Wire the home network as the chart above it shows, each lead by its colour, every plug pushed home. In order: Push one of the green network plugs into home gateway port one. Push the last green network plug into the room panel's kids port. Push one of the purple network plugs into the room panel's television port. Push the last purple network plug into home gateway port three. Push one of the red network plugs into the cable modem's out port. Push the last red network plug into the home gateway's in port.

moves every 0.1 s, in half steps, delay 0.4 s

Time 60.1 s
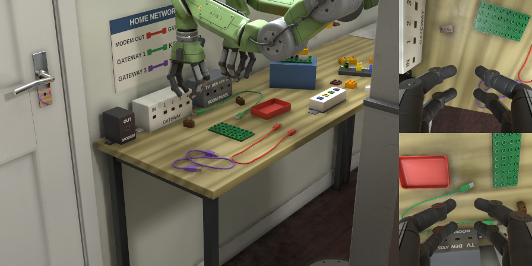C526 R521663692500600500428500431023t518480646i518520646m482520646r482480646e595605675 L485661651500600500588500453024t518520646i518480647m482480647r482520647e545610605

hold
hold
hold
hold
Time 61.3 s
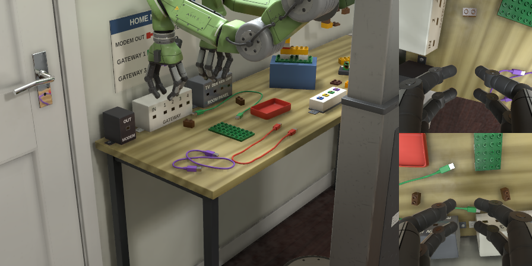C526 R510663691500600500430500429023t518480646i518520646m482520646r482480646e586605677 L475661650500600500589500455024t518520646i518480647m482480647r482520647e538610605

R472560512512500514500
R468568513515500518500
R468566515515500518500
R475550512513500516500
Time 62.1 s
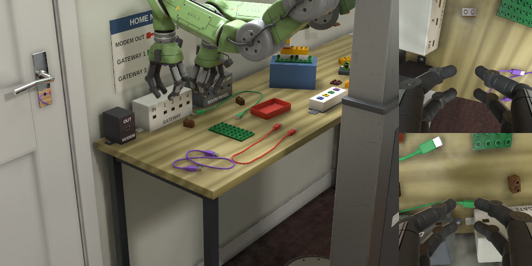C526 R502678695488599511430500429023t518480646i518520646m482520646r482480646e586611676 L476661650500600500589500455024t518520646i518480647m482480647r482520647e538610605

R504498499
Rt500502500i500498500m500498500r500502500
R502502500t500504500i500495500m500495500r500505500
R500506500t500504500
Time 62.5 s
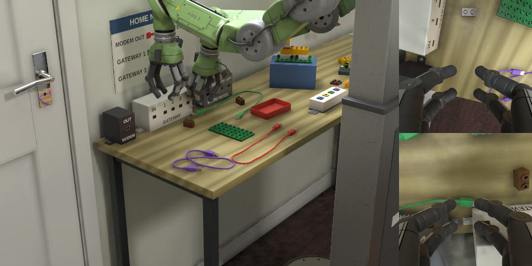C526 R499683696483597515430498429023t518480646i518520646m482520646r482480646e586613676 L476661650500600500589500455024t518520646i518480647m482480647r482520647e538610605

R502512500t500504500i500495500m500495500r500505500
R502518500t500504500i500495500m500495500r500505500
R502522500502500500500t500504500i500495500m500495500r500505500
R500520500t500504500i500495500m500495500r500505500
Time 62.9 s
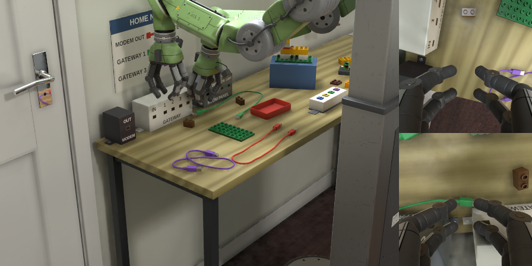C526 R500683696483597514430498429018t518483646i518517646m482517646r482483646e586613676 L476661650500600500589500455024t518520646i518480647m482480647r482520647e538610605

R500520500t500504500i500495500m500495500r500505500
R500520500t500504500i500495500m500495500r500505500
R502514500t500504500i500495500m500495500r500505500
R502510500t500504500i500496500m500496500r500504500
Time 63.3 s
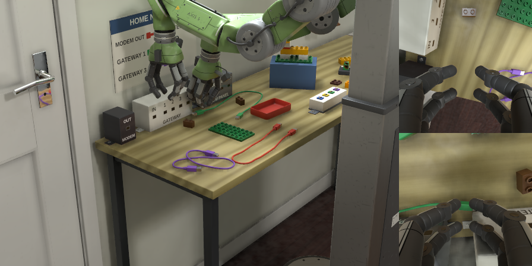C526 R499687696483597515430499429007t518488646i518511647m482511647r482489647e586614676 L476661650500600500589500455024t518520646i518480647m482480647r482520647e538610605

Rt500503499i500494498m500494498r500506498
Rt500514493i500478488m500478488r500522488
Rt500510495i500485492m500485492r500515492
Rt500503499i500495498m500494498r500506498
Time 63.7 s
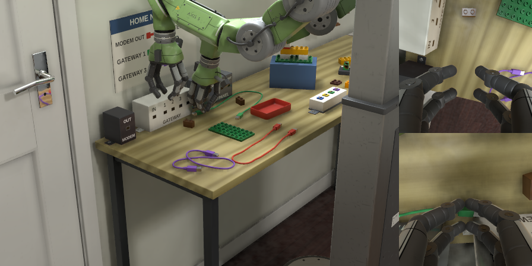C526 R499691696483597515430499429000t518492647i518507647m482507647r482493647e585615676 L476661650500600500589500455024t518520646i518480647m482480647r482520647e538610605

Rt500502499m500495498r500505498
R502502500i500496498
R502504500m500495497
R502506500r500505497
R502506500
R502506500
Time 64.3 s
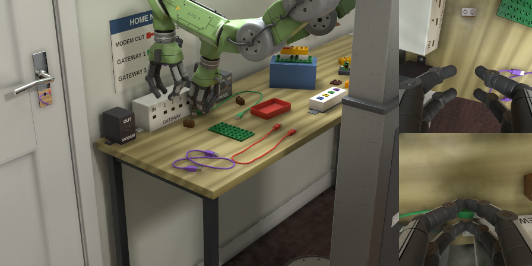C526 R499691696483597515430499429000t518493647i518505647m482506647r482494647e585615676 L476661650500600500589500455024t518520646i518480647m482480647r482520647e538610605

R502504500m500495498
R504508499
R502498500
Rt500502498m500496498r500504498
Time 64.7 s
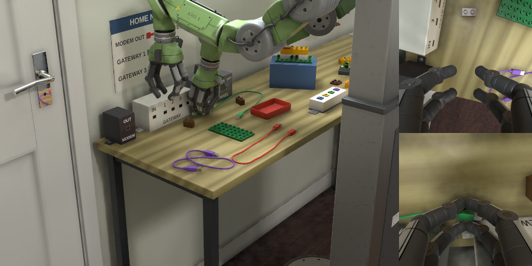C526 R499692696483597515430499429000t518493646i518506647m482506646r482494646e584615676 L476661650500600500589500455024t518520646i518480647m482480647r482520647e538610605

hold
Ri500496498
hold
hold
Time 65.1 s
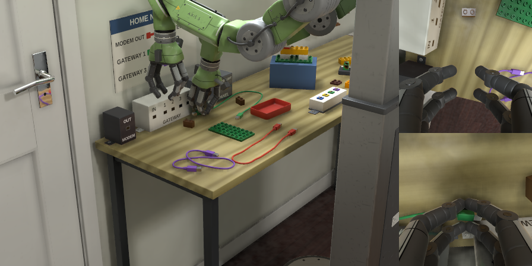C526 R499692696483597515430499429000t518493646i518505647m482506646r482494646e584615676 L476661650500600500589500455024t518520646i518480647m482480647r482520647e538610605

R504500499
R504502499
R505502495m500496498
R508502489500498498500
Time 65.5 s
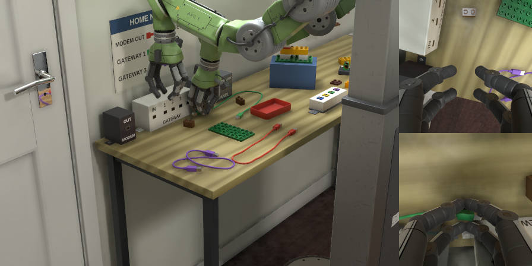C526 R499692696483597515430499429000t518492646i518505646m482506646r482494646e584615676 L476661650500600500589500455024t518520646i518480647m482480647r482520647e538610605

R515502478497494496500
R520502469497490496500
R518502461499488494500m500497498
R514500457499488494500r500503498
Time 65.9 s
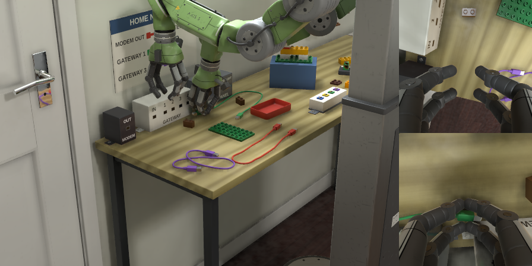C526 R500693695483597515430499429000t518492646i518505646m482506646r482494646e585615676 L476661650500600500589500455024t518520646i518480647m482480647r482520647e538610605

R508498456499488496500t500502499
R506498459499488496500m500497499r500503499
R505498467499490496500
R505498477498494498500
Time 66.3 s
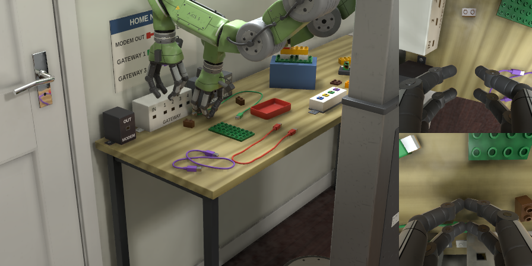C526 R502693689485598514435501424000t518492646i518505646m482507646r482494646e587616674 L476661650500600500589500455024t518520646i518480647m482480647r482520647e538610605

R504500489t500501501i500501501m500501501r500499501
hold
hold
Rt500504497i500491495m500493496r500507496
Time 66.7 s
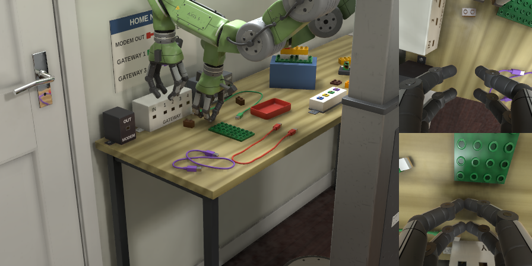C526 R503693681487598512441502419000t518492646i518505646m482507646r482494646e587615672 L476661650500600500589500455024t518520646i518480647m482480647r482520647e538610605

Rt500518488i500472481m500474483r500526483
R499494506t500522485i500467476m500469478r500531478
R496488517500504498500t500514491i500477486m500479487r500521487
R492486540498510498500t500507496i500487493m500489494r500511494
R489488560496514499500t500499500i500498499m500499500r500501500
R486494567496516499500t500498500i500499500m500501500r500499500
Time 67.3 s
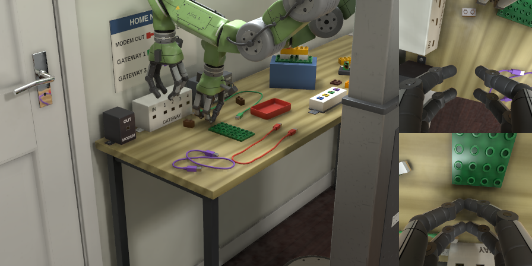C526 R503693681487598511441501419000t518494645i518504645m482505644r482495644e587615672 L476661650500600500589500455024t518520646i518480647m482480647r482520647e538610605

R486500559496514499500i500499500m500501500
R491506538498510500500i500499500
R498512516t500507497i500491495m500491496r500509496
R502512502t500520489i500474482m500474483r500526483
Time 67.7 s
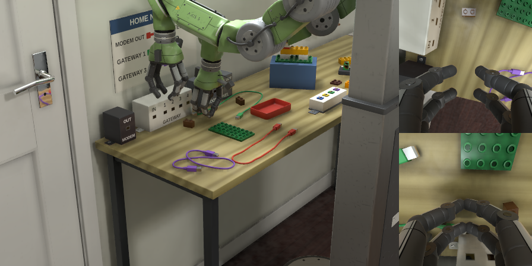C526 R501691690488599510435500424000t518492645i518504645m482507645r482494645e583614676 L476661650500600500589500455024t518520646i518480647m482480647r482520647e538610605

R502508500500500500500t500523486i500469476m500469478r500531478
Rt500515491i500478485m500478486r500522486
Rt500508496i500487493m500488494r500512494
Rt500501499i500497499m500498499r500502499
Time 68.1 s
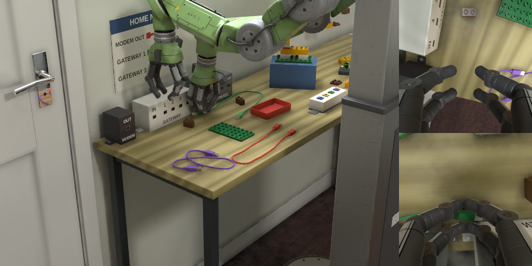C526 R499692696490599509431499428000t518491645i518504645m482507644r482494644e580613678 L476661650500600500589500455024t518520646i518480647m482480647r482520647e538610605

Rt500497500i500503501m500503501r500496501
Rt500497500m500503501
hold
Rt500508497i500490495m500492496r500508496
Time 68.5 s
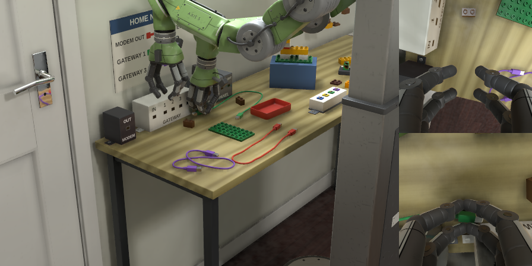C526 R499693696489599509431499428000t518492644i518503644m482506643r482495643e580613678 L476661650500600500589500455024t518520646i518480647m482480647r482520647e538610605

Rt500521489i500472481m500475483r500525483
Rt500530480i500461466m500463468r500537468
Rt500524485i500467474m500470477r500530477
Rt500517490i500475483m500479486r500522486
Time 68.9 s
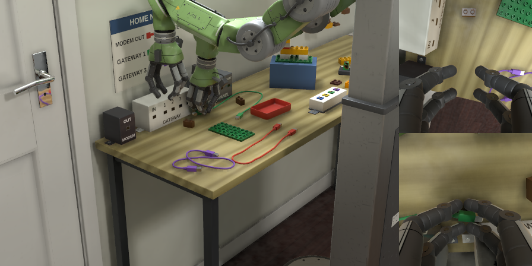C526 R499693697489599509431499428000t518491644i518504644m482507643r482493643e580614678 L476661650500600500589500455024t518520646i518480647m482480647r482520647e538610605

Rt500510494i500483490m500487493r500513493
R505498495500498500500t500503498i500493496m500495498r500505498
R511498490500496500500t500496501i500503501m500504503r500496503
R516500484502494500500t500496501i500504502m500505503r500495503
R519500475502492500500
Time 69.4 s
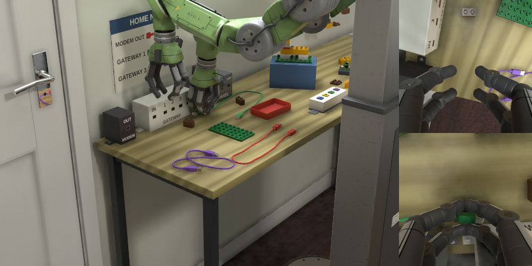C526 R499693696490599509431499428000t518493643i518503643m482505641r482496641e580614678 L476661650500600500589500455024t518520646i518480647m482480647r482520647e538610605

R518502469500490498500t500507498i500491496m500491497r500509497
R513502466500490498500t500521489i500471481m500472483r500527483
R507502465500490500500t500530480i500461466m500461468r500539468
R505500465502492500500t500522486i500469476m500470478r500530478
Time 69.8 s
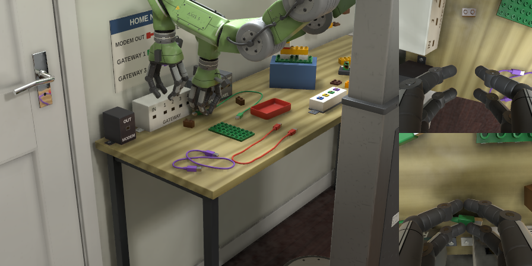C526 R502693693489599510434500425001t518489644i518506645m482509643r482492643e583614676 L476661650500600500589500455024t518520646i518480647m482480647r482520647e538610605

R505498465502492500500t500515491i500477484m500478486r500522486
R505498469500492498500t500508495i500486492m500487493r500513493
R506500475500494498500t500501499i500495498m500496499r500504499
R504498485500496500500t500495502i500504503m500505503r500495503
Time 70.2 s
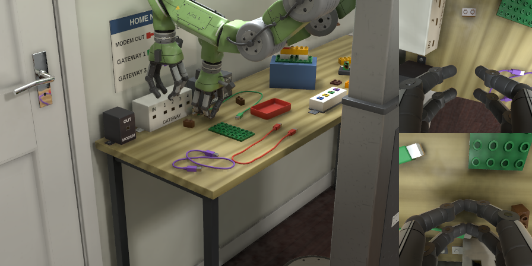C526 R503694686489599509439501421000t518494642i518503643m482505642r482496642e585615674 L476661650500600500589500455024t518520646i518480647m482480647r482520647e538610605

R503498493i500504502
R502498498m500503501
Rt500514493i500482488m500481489r500518489
Rt500527484i500465473m500464474r500535474
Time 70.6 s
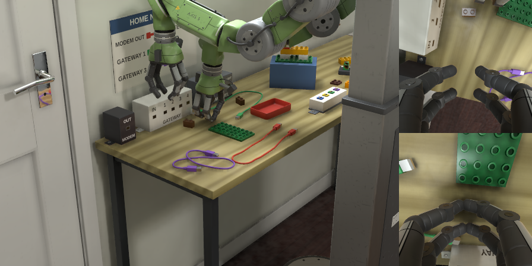C526 R504693681490599510443502418000t518491643i518504644m482507643r482494643e586615673 L476661650500600500589500455024t518520646i518480647m482480647r482520647e538610605

Rt500529480i500463467m500463468r500538468
Rt500521486i500471478m500471479r500529479
Rt500514491i500478486m500479487r500521487
Rt500507496i500487493m500488494r500513494
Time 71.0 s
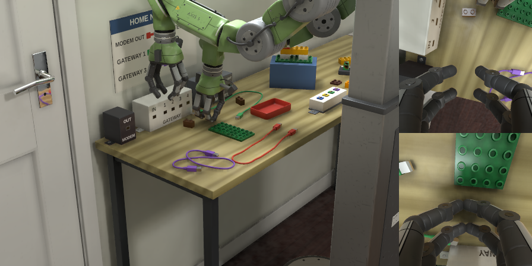C526 R504693681490599509443502418000t518493643i518503642m482505642r482495642e586615673 L476661650500600500589500455024t518520646i518480647m482480647r482520647e538610605

Rt500501499i500496499m500497499r500504499
Rt500495502i500505503m500505503r500495503
hold
Rt500498501
Rt500513494i500483490m500483490r500517490
Rt500526485i500466475m500466476r500534476
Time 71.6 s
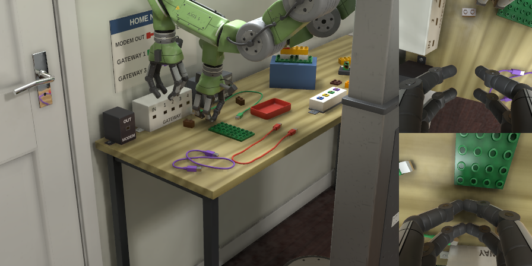C526 R504693681490599509443502418000t518490643i518504644m482507643r482494643e586615673 L476661650500600500589500455024t518520646i518480647m482480647r482520647e538610605

Rt500529480i500462466m500462468r500538467
Rt500522485i500469475m500469477r500531477
Rt500515491i500476484m500477486r500523486
Rt500509495i500485491m500486492r500514492
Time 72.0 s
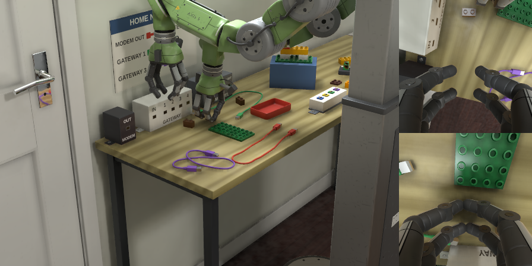C526 R504693681490599509443502418000t518493642i518503643m482505642r482495642e586615673 L476661650500600500589500455024t518520646i518480647m482480647r482520647e538610605

Rt500502499i500494498m500495498r500505498
Rt500495502i500504503m500504503r500496503
Ri500504503m500505503r500495503
hold
Rt500508497i500489494m500489494r500511494
Rt500522488i500470479m500470480r500530480
Rt500530480i500461465m500460467r500540467
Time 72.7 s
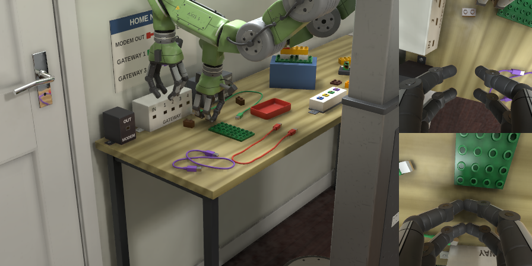C526 R504693681490599509443502418000t518490643i518505644m482508644r482493644e586615673 L476661650500600500589500455024t518520646i518480647m482480647r482520647e538610605

Rt500524484i500467472m500467475r500533474
Rt500517489i500474481m500475483r500525483
Rt500511494i500482489m500483490r500517490
Rt500504498i500491495m500492496r500508496
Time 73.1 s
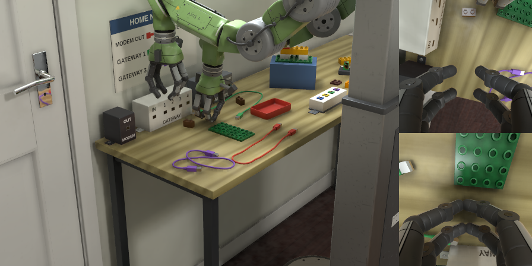C526 R504693681490599509443502418000t518492642i518503643m482505642r482495642e586615673 L476661650500600500589500455024t518520646i518480647m482480647r482520647e538610605

Rt500497501i500501501m500502501r500499501
Rt500495502i500504503m500505503r500495503
Ri500504502r500496502
Rt500501500i500499500m500499500r500501500
Rt500517493i500478487m500478488r500522488
Rt500529484i500463471m500462473r500537473
Rt500529481i500462467m500462469r500538469
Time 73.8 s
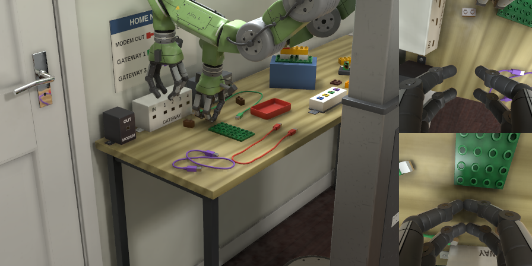C526 R504693681490599509443502418001t518489643i518506645m482509644r482492644e586615673 L476661650500600500589500455024t518520646i518480647m482480647r482520647e538610605

Rt500521486i500469476m500470478r500530478
Rt500514491i500476484m500478486r500522486
Rt500507495i500485491m500487492r500514492
Rt500501499i500494497m500496498r500504498
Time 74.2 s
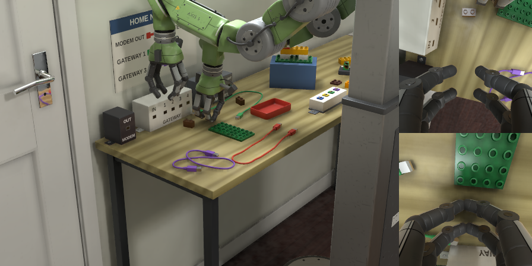C526 R504693681490599509443502418000t518494643i518503644m482505642r482495642e586615673 L476661650500600500589500455024t518520646i518480647m482480647r482520647e538610605

Rt500495502i500504502m500505502r500495502
hold
Rt500497501
Rt500512494i500483490m500483491r500517491
Rt500526484i500466474m500466476r500534476
Rt500529480i500462467m500462469r500538469
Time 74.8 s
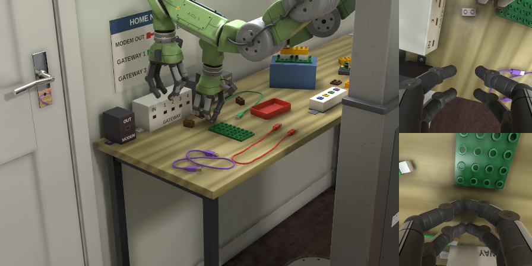C526 R504693681490599509443502418000t518490644i518505645m482508644r482493644e586615673 L476661650500600500589500455024t518520646i518480647m482480647r482520647e538610605

Rt500521486i500470477m500470478r500529478
Rt500514491i500478485m500479486r500521486
Rt500508496i500487492m500487493r500513493
Rt500501500i500496499m500497499r500503499
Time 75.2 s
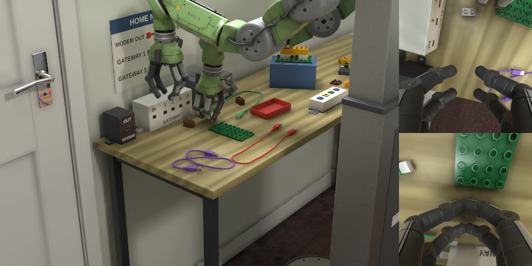C526 R504693681490599509443502418000t518492642i518502643m482505642r482495642e586615673 L476661650500600500589500455024t518520646i518480647m482480647r482520647e538610605

Rt500495502i500505503m500505503r500495503
hold
R503494504t500493501i500508502m500508502r500492502
R504488512t500490502i500513502m500512502r500488502
R505482532495504497500t500489502i500516502m500514502r500486502
R508482553493510495500i500512501m500510501
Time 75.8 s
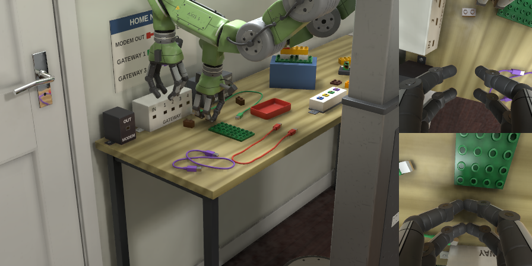C526 R504693681490599509443502418000t518490643i518505645m482508644r482493644e586615673 L476661650500600500589500455024t518520646i518480647m482480647r482520647e538610605

R511486577493514493500t500497501i500506500m500504501r500495501
R513492589493516491500r500499500
R512498579493514493500t500501500i500499499m500499500r500501500
R509506561493510495500t500502500i500499500m500498500
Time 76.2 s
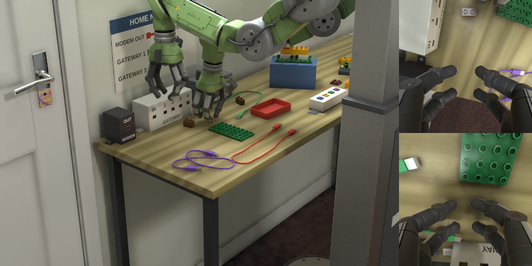C526 R504691685491599508441501419025t518478645i518520647m482521646r482480646e585614675 L476661650500600500589500455024t518520646i518480647m482480647r482520647e538610605

R507516535497506496500i500499500
R504518514500502498500i500499500r500501500
R504516501m500499500r500501500
R502510500t500501500i500499500r500501500
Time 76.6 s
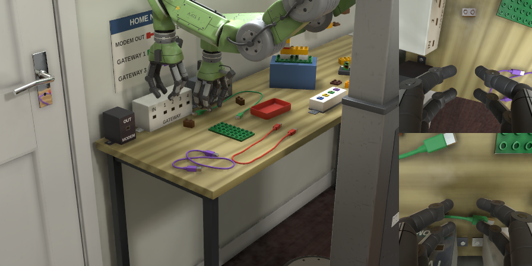C526 R507690701497600503434500425029t518477646i518522647m482523647r482477647e582613681 L476661650500600500589500455024t518520646i518480647m482480647r482520647e538610605

Rm500499500r500501500
R502502498i500499500m500499500r500501500
Ri500499500
Rt500501501
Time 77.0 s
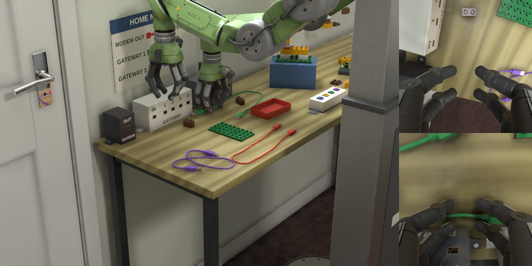C526 R507694705498600501433500426027t518479646i518522647m482521647r482479646e580613682 L476661650500600500589500455024t518520646i518480647m482480647r482520647e538610605

hold
R507498495500498500500
R514498488500496500500
R525500476500492500500
R531500467500488500500
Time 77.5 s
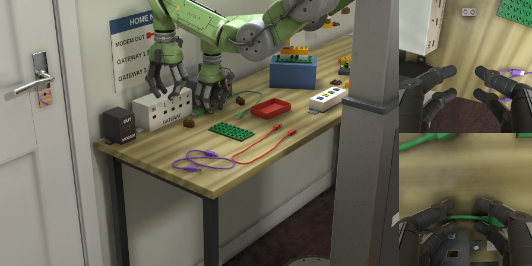C526 R507694704498600502433500426024t518480647i518520647m482520647r482480646e580613682 L476661650500600500589500455024t518520646i518480647m482480647r482520647e538610605

R537500462500486500500
R535498464500486500500e536500485 Le498502500
R528500474500488500500
R519500481
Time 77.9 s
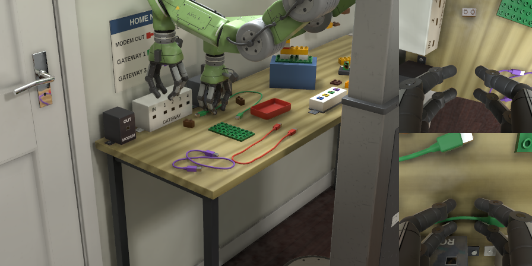C526 R511694700498600502437500423024t518480647i518520647m482520647r482480646e585614679 L476661650500600500589500455024t518520646i518480647m482480647r482520647e538610605

R511500490500496500500
R505500495
R502500500
hold
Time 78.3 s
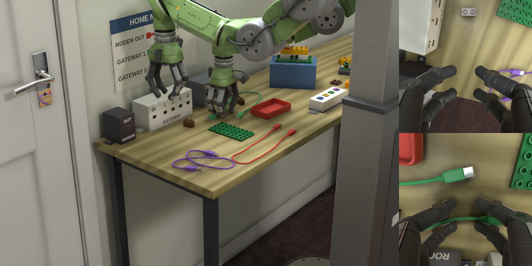C526 R517694694498600502443500418024t518480647i518520647m482520646r482480646e592615677 L476661650500600500589500455024t518520646i518480647m482480647r482520647e538611605

hold
R502490500
R504478499500498500500 L504500501
R509460505500488500500 L512504510500502500500
R518450510500472498500 L524510525500504500500
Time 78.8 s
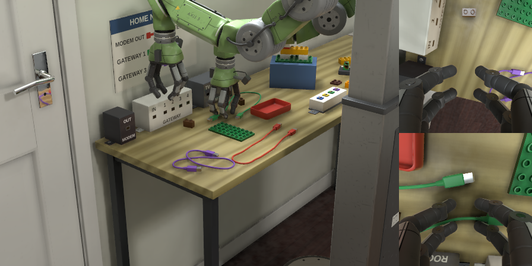C526 R517694694498600502444500417024t518480647i518520647m482520646r482480646e592615676 L476661650500600500589500455024t518520646i518480647m482480647r482520647e538611605

R525446519502450498500 L543520546500508500500
R532446526502432498500 L558530564500512500500
R535452531500424498500 L568536575500512500500
R534460535499422496500 L570536579500512500500
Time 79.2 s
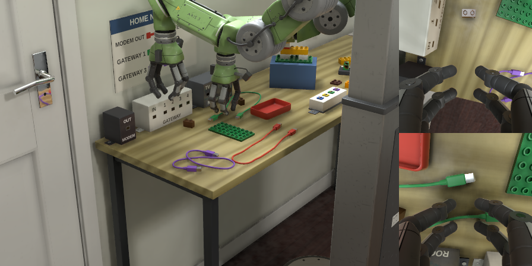C526 R518689695498600501448500414024t518480647i518520647m482520647r482480646e594614676 L477661651500600500589500454024t518520646i518480647m482480647r482520647e538611605

R534472541501420496500 L573536580502514500500
R535482547502420498500 L571536580502514500500
R540488551500420498500 L571538580502514500500
R542490552500420498500 L570536579502514500500
